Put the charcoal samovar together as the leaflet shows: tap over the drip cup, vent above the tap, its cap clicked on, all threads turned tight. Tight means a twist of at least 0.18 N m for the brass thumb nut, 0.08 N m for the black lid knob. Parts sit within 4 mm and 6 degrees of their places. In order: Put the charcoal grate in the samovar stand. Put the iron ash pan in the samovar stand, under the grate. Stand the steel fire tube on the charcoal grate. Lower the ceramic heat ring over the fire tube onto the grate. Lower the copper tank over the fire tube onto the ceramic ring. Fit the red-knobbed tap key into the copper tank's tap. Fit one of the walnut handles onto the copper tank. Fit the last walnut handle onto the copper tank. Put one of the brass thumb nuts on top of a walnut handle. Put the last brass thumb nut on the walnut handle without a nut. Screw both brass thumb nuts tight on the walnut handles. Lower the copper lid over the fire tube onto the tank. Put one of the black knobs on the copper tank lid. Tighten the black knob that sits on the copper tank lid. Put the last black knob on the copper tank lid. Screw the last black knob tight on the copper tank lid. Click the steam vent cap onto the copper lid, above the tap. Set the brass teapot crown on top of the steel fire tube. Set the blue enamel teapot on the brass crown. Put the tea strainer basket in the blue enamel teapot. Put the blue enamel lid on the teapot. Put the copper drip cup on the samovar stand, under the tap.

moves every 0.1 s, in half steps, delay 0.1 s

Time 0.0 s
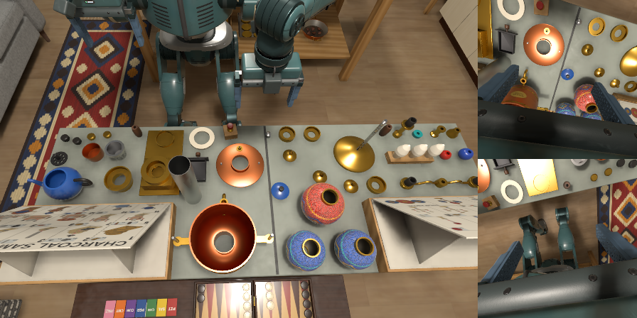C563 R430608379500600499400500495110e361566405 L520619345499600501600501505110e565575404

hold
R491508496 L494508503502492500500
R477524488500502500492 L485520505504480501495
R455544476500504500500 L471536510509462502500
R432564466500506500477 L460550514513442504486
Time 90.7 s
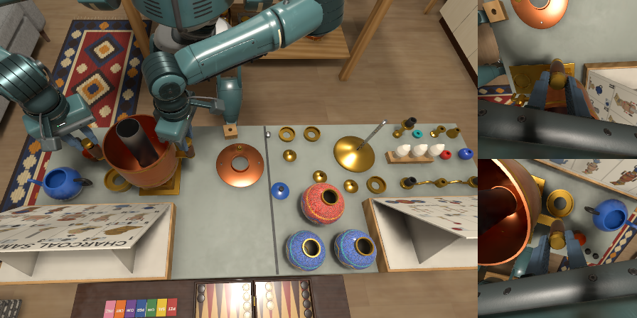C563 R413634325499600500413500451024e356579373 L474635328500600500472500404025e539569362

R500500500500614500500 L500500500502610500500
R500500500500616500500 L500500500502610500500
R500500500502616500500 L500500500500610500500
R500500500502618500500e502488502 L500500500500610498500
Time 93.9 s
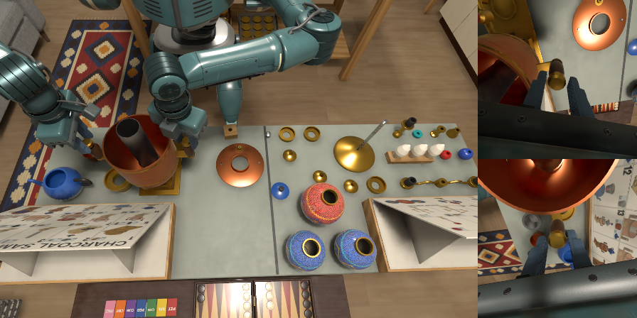C563 R413634325500600500523500403032e360564375 L474635328500600500596500472032e541584360

R502500500500382500500e497512496 L500500500500382500500e500488502
R502500500500382500500 L500502500500384500500
R500500502500382500500 L500500500498384502500
R500500500500384498500 L500500500498382502500
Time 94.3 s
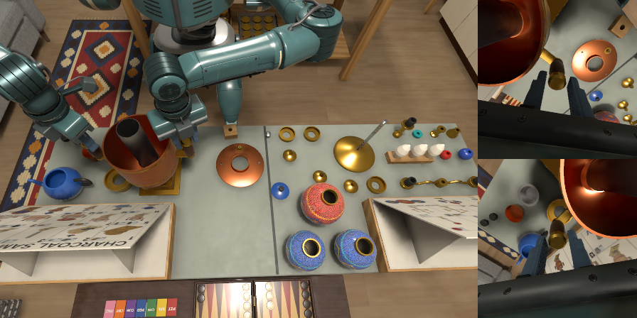C563 R413634325500600500591500458032e359568374 L474635328500600500582500557032e541582360

R500500500500382498500e498510498 L500500500500382502500
R500500500498382500500 L500500500500382502500
R500500500498384500500 L500500500500382500500e498486502
R500502500500384500500 L500500500500384500500
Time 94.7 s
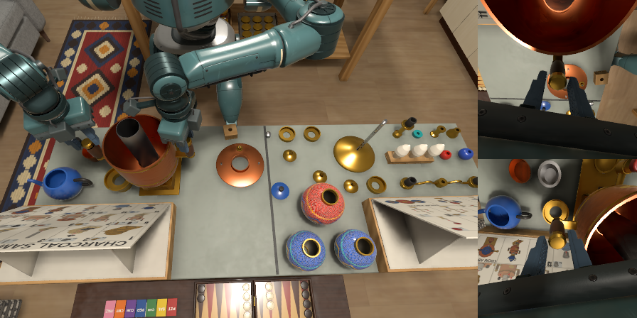C563 R413634325500600500589500545032e358570374 L474635328500600500506500600032e541581360

R500500500500382498500 L500500500498384500500
R500500500500382498500e496508501 L500500500498382500500
R500500500500384500500 L500500500498382502500
R500500500500382500500 L500498500498382502500e501484504
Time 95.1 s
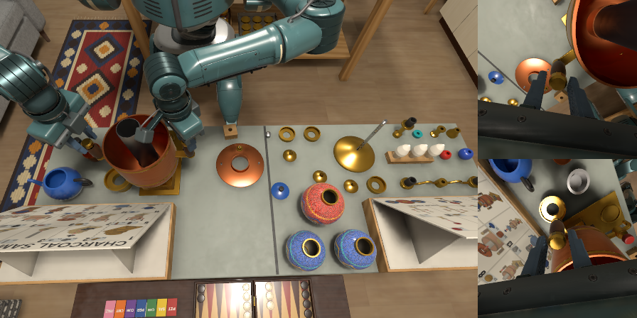C563 R413635325500600500521500598032e357573374 L474635328500600500426500567032e541578361

R500500500500382500500 L500500500500384500500
R500500500500382498500 L500500500500384500500
R500500500500384498500e500508498 L500500500500382502500
R500500500500384500500 L500500500498382502500
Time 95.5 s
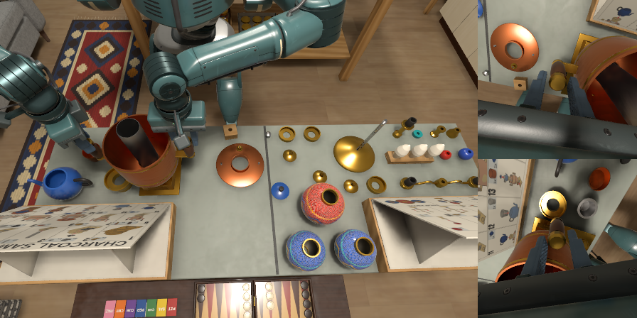C563 R413635325500600500437500578032e356576373 L474635328500600500401500484032e540575361

R500500500498382500500 L500500500498384500500e495478505
R500500500500384500500 L500500500500384500500
R500500500500390500500e502502498 L500500500500388502500
R502500500500402500489 L500500500500402502489
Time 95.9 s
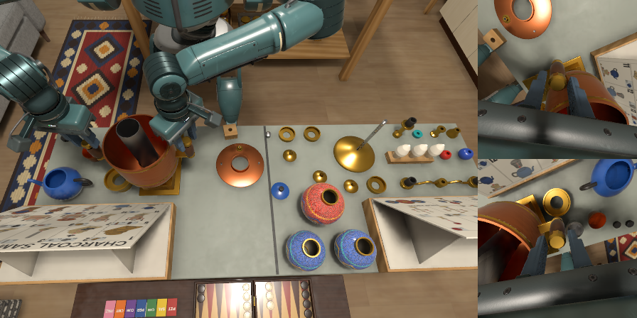C563 R413635325500600500400500500032e356578373 L474635328500600500450500413032e540571362

R500500500500440500500 L500500500500442500500
R498500500500480500500 L500498500500480500500
hold
hold
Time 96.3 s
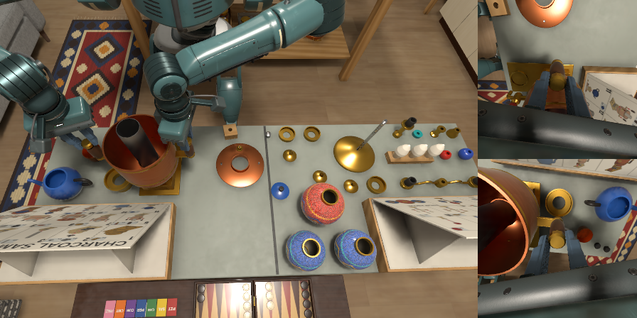C563 R413634325500600500407500464025e356578373 L474635328500600500485500401025e539569362

R500500500500500500494 L500498500500502500495
hold
hold
R500500500500550500500 L500498500500550500500
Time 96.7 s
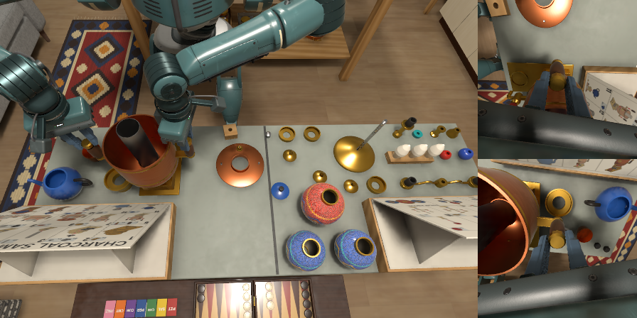C563 R413634325499600500407500464025e356578373 L474635328500600500484500401025e539569362

R500502500500600500500 L500500500500600498500
R500502500500616500500e502488502 L500500500500616498500
R500502500500616500500 L500500500502616500500
R500502500500618500500 L500500500502616500500
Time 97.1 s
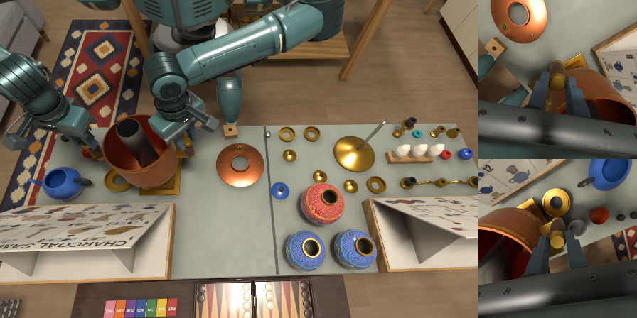C563 R413635325500600500406500533025e356577373 L474635328500600500424500435025e540572362

R500502500500618500500 L500500500500618498500
R500502500500618500500e502488502 L502500502500618498500
R498500500502618502500 L502500502502618498500
R498500500502618502500 L502500500502618498500
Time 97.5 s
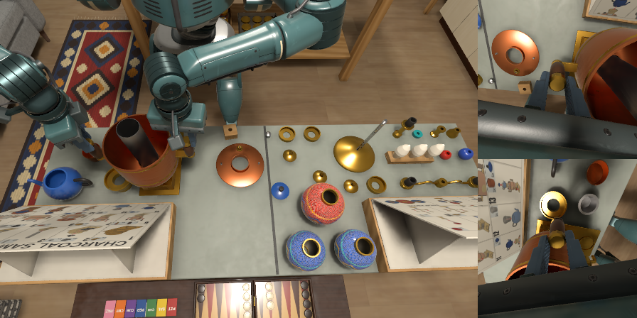C563 R413635325500600500467500594025e357575373 L474636328500600500402500519025e541576361

R498502502500618502500 L502500500502616498500
R498502502500618502500e503486504 L502500500500616498500
R498502500502618500500 L502500502500618498500e502504500
R498502500502616502500 L504500501500618498500
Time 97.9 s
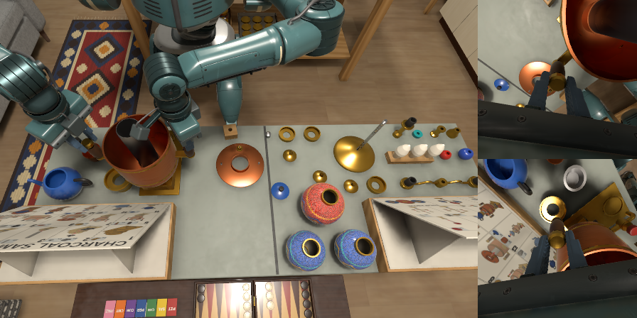C563 R413635325500600500554500584025e357573374 L474636328500600500453500589025e541579360

R498502500500616502500 L504500499502616498500
R498502502500618502500 L504500499502616498500
R498502502500618502500e505486503 L502500500500618498500
R498502500502618502500 L502500502500618498500
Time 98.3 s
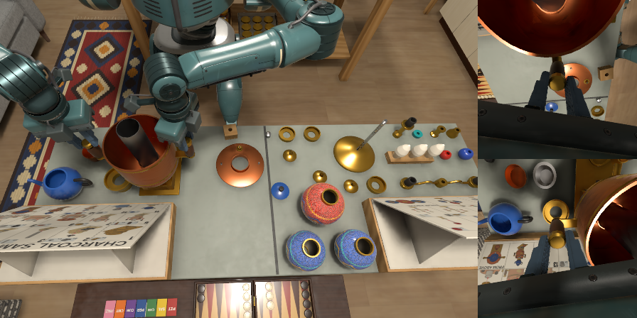C563 R413635325500600500599500511025e358571374 L474636328500600500540500592025e541581360

R500502500502618502500 L502500502502618498500
R500502500500618502500e507482503 L502500500502618498500
R500502500500618502500 L502500500502616498500
R500502500500616502500 L502500500500616498500
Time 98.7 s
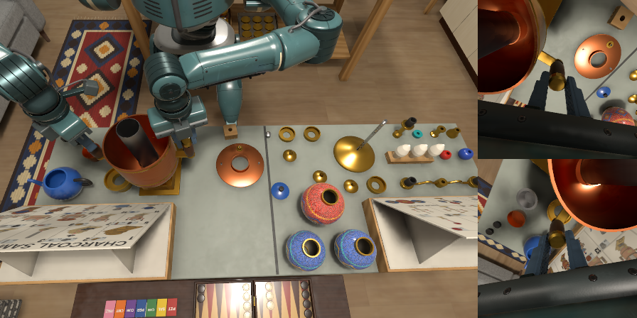C563 R413635325500600500570500429025e359567375 L474636328500600500597500526025e541583360

R500502500500616500500 L502500500500616498500e500498500
R500502500500612500500 L500500500502612498500
R500500500500598500510 L500500500502600498510
R500500500500558500507 L500500500500560498507
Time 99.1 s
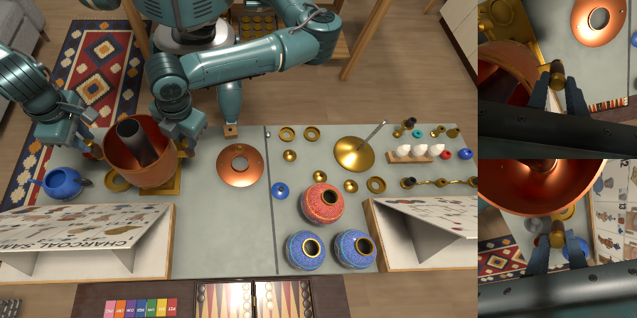C563 R413635325500600500492500400025e360564375 L474636328500600500583500444025e541584360

R500500500500520500500 L500500500500520500500
hold
R500500500500492500500 L500500500500492500500
R500500500500450500500e502502498 L500500500500450500500
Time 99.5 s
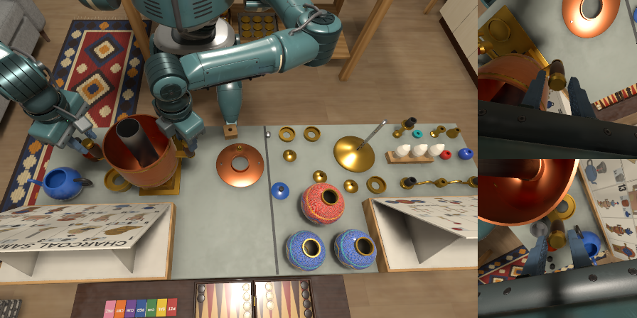C563 R413635325500600500476500403032e360563375 L474636328500600500572500431035e541585360

R500500500500404500500 L500498500498406500500
R502500500500386500500 L500498500498386500500
R500500500500384500500 L500500500500382500500
R500500500500382500500e495512497 L500502500500382502500
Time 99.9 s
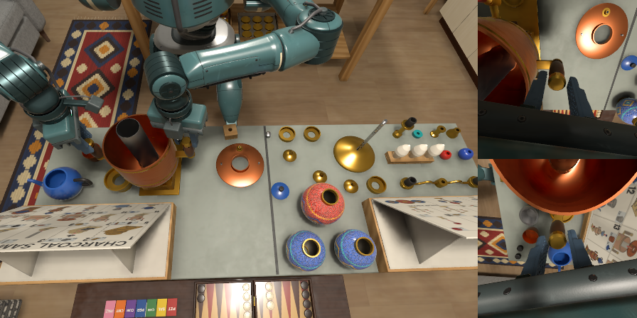C563 R413635325500600500544500410032e360565375 L474635328500600500600500494032e541584360

R500500498500382498500 L500502500498384502500
R500500500500382498500 L500500500500384500500
R500500500500384500500e496512499 L500500500500382500500
R500500500500382500500 L500500500498382502500e498482502
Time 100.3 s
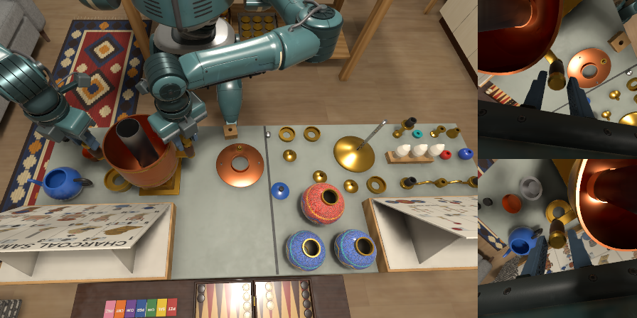C563 R413635325500600500598500479032e358569374 L474636328501600500568499574032e541582360

R502500500500382498500 L500500500498382502500
R500500500500382498500e496510499 L500498500500382502500
R498500500498382500500 L500500500500382500500
R500500500498382500500 L500500500498384500500
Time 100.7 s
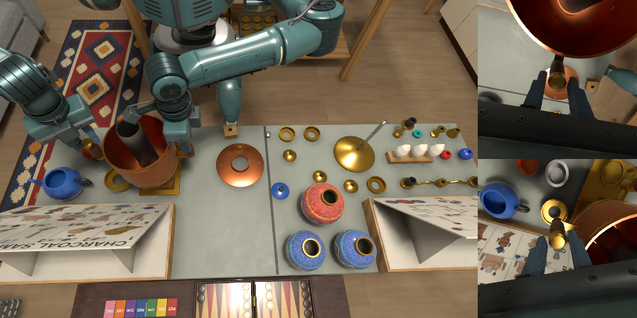C563 R413635325500600500577500564032e358571374 L474635328500600500484500599032e541579360

R500502500500384498500 L500500500498384500500
R500500500500384498500e498506500 L500500500500382502500
R500500500500382500500 L500500500500382502500
R502498500500382500500 L500500500498382500500
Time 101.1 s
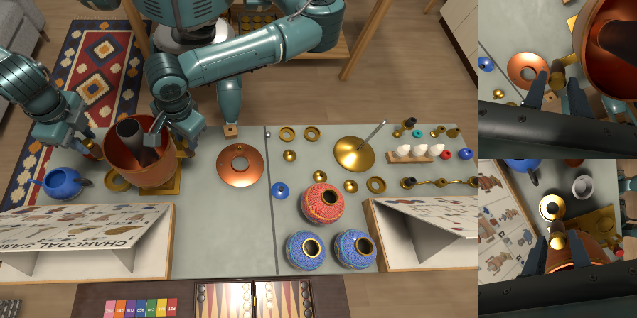C563 R413635325500600500499500600032e357574374 L474636328500600500413500549032e541577361

R500500500500382500500 L500500500498382500500
R500500500500382500500e500506498 L500500500500384500500
R500500500500382500500 L500500500500384502500
R500500500500384498500 L500500500498382502500e497480505
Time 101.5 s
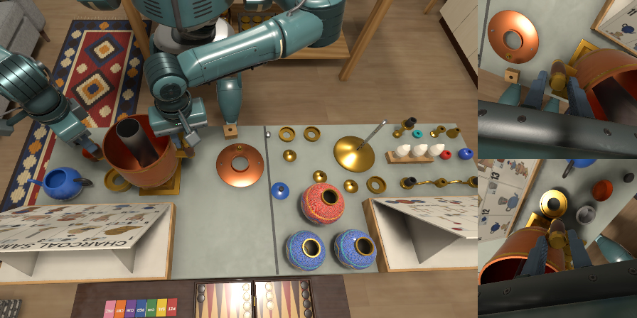C563 R413635325500600500421500561032e357576373 L474636328500600500407500463032e540575361

R500502500500384498500 L500500500498382500500
R500500500500384500500e502504498 L498498500500384500500
R500500500500392500489 L500500500500392502489
R500500500500432500500 L502500500500432500500
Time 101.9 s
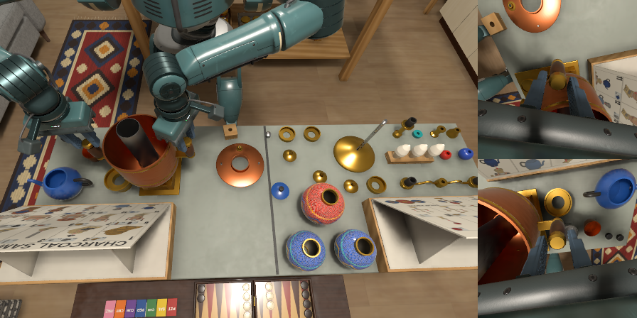C563 R413635325500600500402500478032e356578373 L474635328500600500470500405030e539571362

L500500500500478500500
R500500500
R502500500500500500500 L500500500500500500494
hold
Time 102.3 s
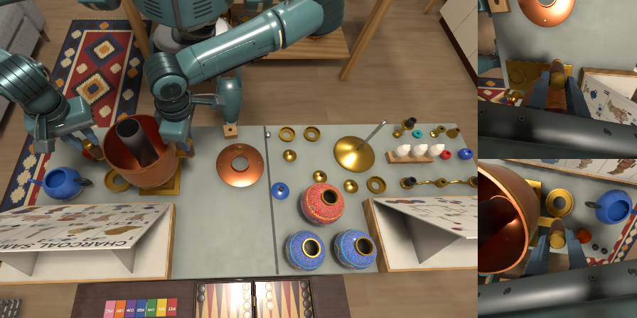C563 R413635325500600500409500459025e356579373 L474636328500600500489500401025e539570362

hold
R500500500500500500494
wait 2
R500500500500550500500 L500500500500550500500
R500500500500600500500e500490502 L500500500500600500500
R500500500500616500500 L500500500502616500500
R500500500500616500500 L500500500502618498500
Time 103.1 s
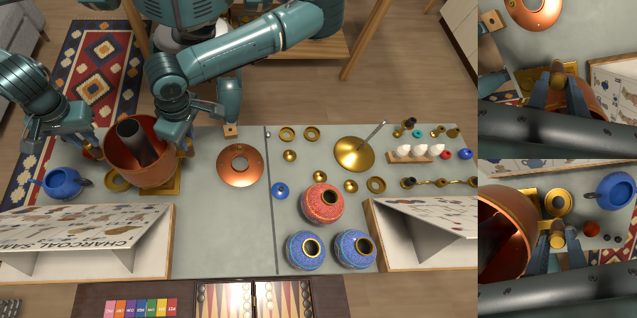C563 R413635325500600500400500495025e356578373 L474636328500600500454500411025e540571362

R500500500500616502500 L500500500500618498500
R500500500500618502500e506488499 L500500500500616500500
R500500500500618500500 L500500500502616498500
R500500500500618500500 L500500500502618498500
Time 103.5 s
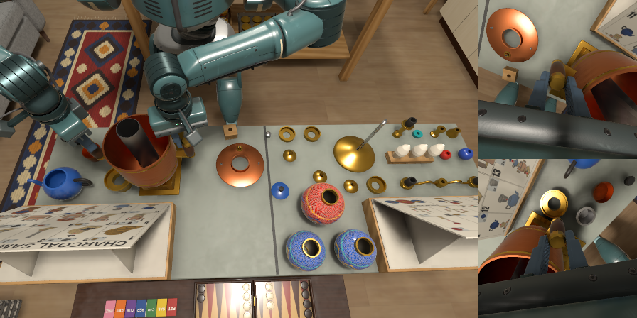C563 R413635325500600500434500575025e357576373 L474636328500600500402500481025e541575361

R498500500502618500500e501486504 L500500500500618498500
R498500500502618500500 L500500500500618500500
R498500500500616502500 L500500500502616500500
R498500500502618502500 L500500500502616498500e500502500
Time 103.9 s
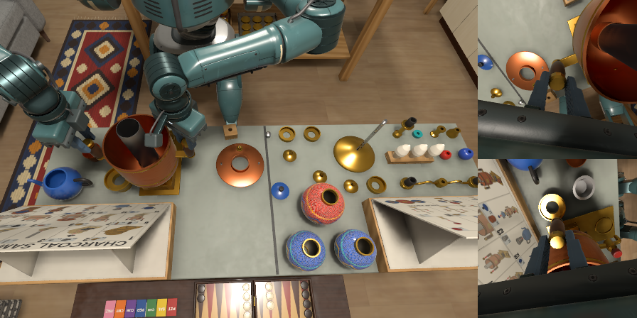C563 R413635325501600500518500598025e357574374 L474636328500600500424500565025e541578361

R498500500502618502500 L500500502500618498500
R498500500500618502500e504486501 L500500502500618500500
R500500500500618502500 L502500500502618498500
R498500500500618502500 L500500500500618498500
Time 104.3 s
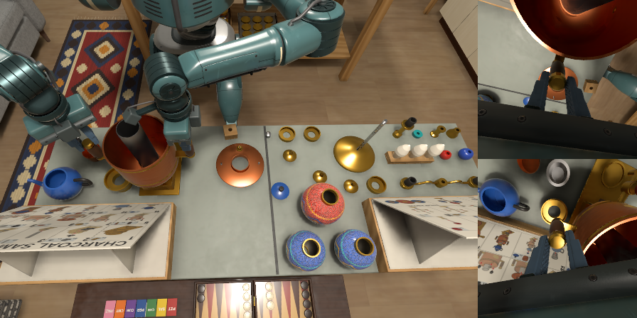C563 R413635325500600500588500548025e358572374 L474636328500600500503500600025e541580360

R498500500500618502500e505484503 L500500500500618498500
R498500500500618502500 L500500500502618500500
R498500500500618502500 L500500500502618500500
R500500500502616502500e507482503 L500500500502616498500
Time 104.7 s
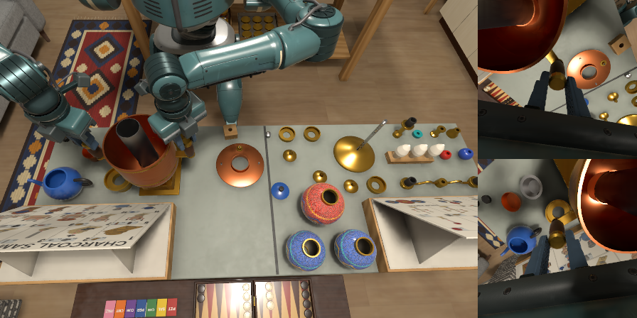C563 R413635325500600500592500461025e358569374 L474636328500600500580500560025e541582360

R500500500502616502500 L500500500500616498500
R500500500500616502500 L500500500500616498500
R498500500500616502500 L500500500500618498500
R498500500500608500510 L500500500502608498510
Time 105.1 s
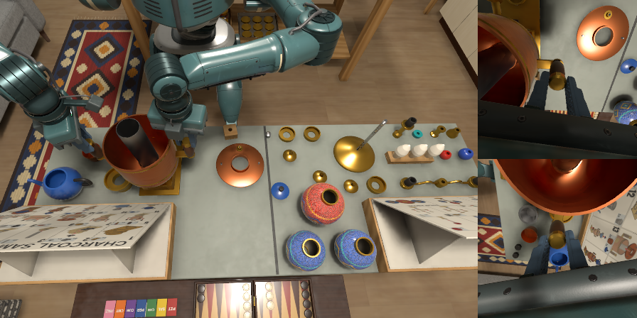C563 R413635325500600500527500404025e360565375 L474636328500600500597500476025e541584360

R500500500500568500507 L500500500500566498507
R500500500 L500500500500524500500
hold
R500500500500492500500 L500500500500490500500
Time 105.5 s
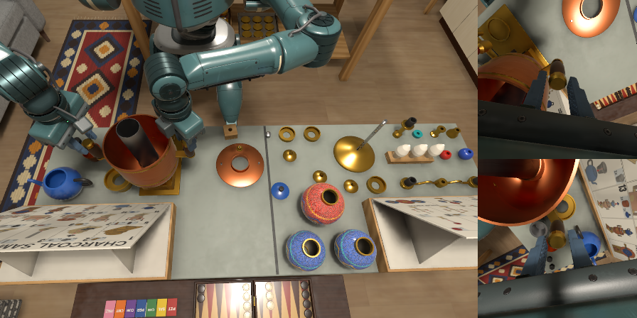C563 R413635325500600500476500403032e360564375 L474636328500600500571500430032e541585360

R500500500500452500500e500500500 L500500502500450500500
R500500500500410500500 L500500500500408500500e498490500
R502500500500392500500 L500500500500388500500
R500500500500388500500 L498500500498386500500
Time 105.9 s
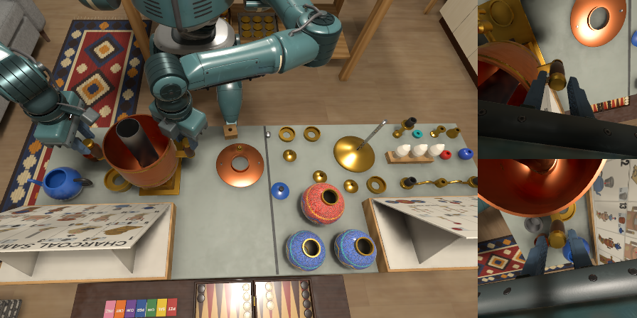C563 R413635325500600500511500401032e360564375 L474636328500600500592500460032e541585360

R500500500500388500500 L500500500498386500500
R500500500500390498500 L500500500500384502500
R500500500500390498500e496510499 L500500500500384502500e500488502
R500500500500388500500 L500500500498386500500
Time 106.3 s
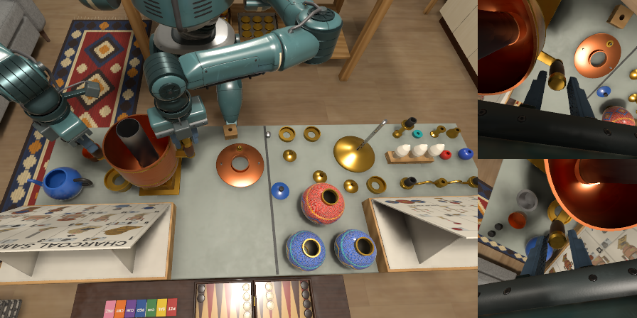C563 R413635325500600500582500443032e359569374 L474636328500600500589500545032e541583360

R500500500500388500500 L500500500498386500500
R500502500500388498500 L500500500500384502500
R500500500500388498500e496508501 L500500500500386502500
R500500500498388500500 L500500500498386500500
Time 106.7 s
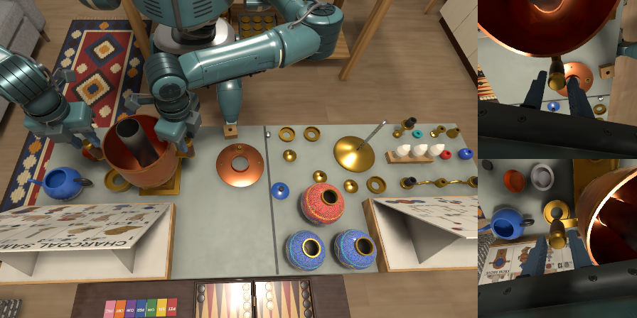C563 R413635325500600500597500524032e358571374 L474636328500600500522500598032e541581360

R500500500498388500500 L500500500498386500500e498486502
R500500500500390500500 L500500500500386502500
R500500500500390498500 L500500500500386502500
R500500500500388498500e498506500 L502500500498384500500
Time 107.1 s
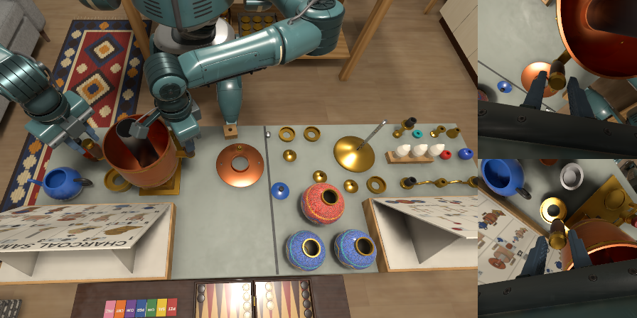C563 R413635325500600500546500589032e357573374 L474636328500600500439500580032e541579360

R500500500500388500500 L500498500498384500500
R502500500500388500500 L500500500500384500500e496484503
R500500500500388500500 L500500500500386502500
R500500500500388500500 L498500500498386502500
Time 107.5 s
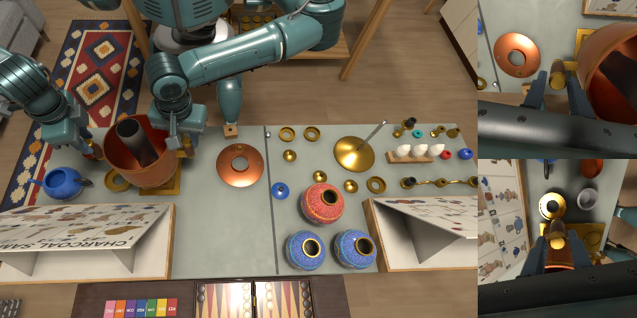C563 R413635325500600500463500593032e357575373 L474636328500600500400500503032e541576361

R500500502500390500500e500506498 L500500500498386500500
R500500500500390498500 L500500500500386500500
R500500500500388498500 L500500500500384502500
R500500500500392500500e498506500 L500500500500390502500
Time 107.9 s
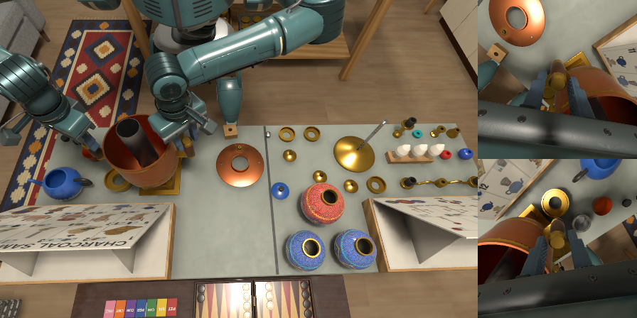C563 R413635325500600500406500534032e356577373 L474636328500600500433500426032e540573362

R500500500500418500500 L502500500500416500500e495482505
R500500500500446500489 L500500500500444500489
R500500500500472500500 L500500500500470500500
hold
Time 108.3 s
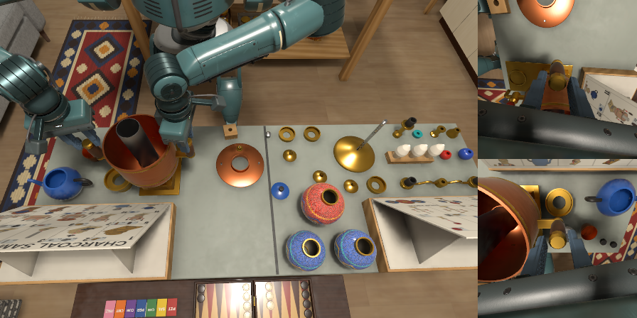C563 R413635325500600500404500471029e356579373 L474636328500600500492500400031e539570362

R500500500
hold
R500500500500500500495 L500498500500500500494
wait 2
R500500500500548500500 L500500500500550500500
R500500500500596500500 L500500500500598500500
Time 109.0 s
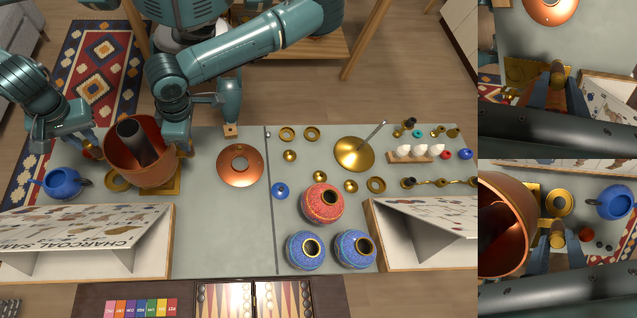C563 R413635325500600500406500467025e356579373 L474636328500600500497500400025e539570362

R500500500500610502500e502488502 L500500500500614498500
R500500500500610502500 L500500500500614498500
R500500500500612502500 L500500500502616498500
R500500500500612500500e504490499 L500500500502616498500
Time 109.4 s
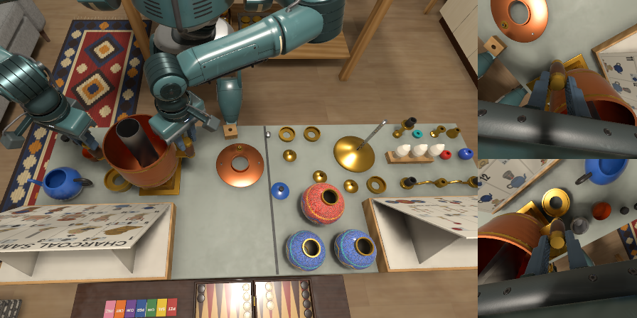C563 R413635325500600500410500543025e356577373 L474636328500600499426500433025e540573362

R500500500500612500500 L500500500502614500500
R500500500500612502500 L500500500502614500500
R498500500502612502500e502488502 L500500500500616498500
R498500500502612500500 L500500500500616498500
